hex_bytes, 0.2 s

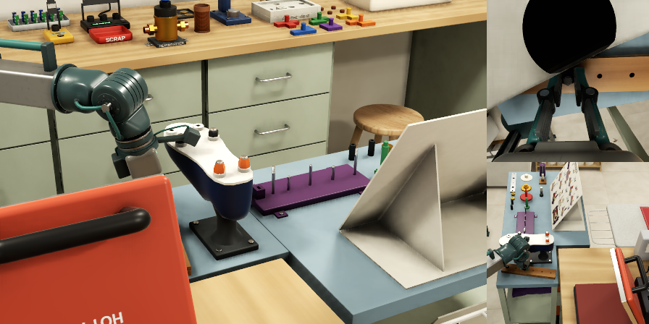R -142 629 1092, 23 97 6, 27 0 -96, 16. Base. Camera 667, 0 44 90, 100 -1 0

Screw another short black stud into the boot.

83E800708800800800FFF800800800
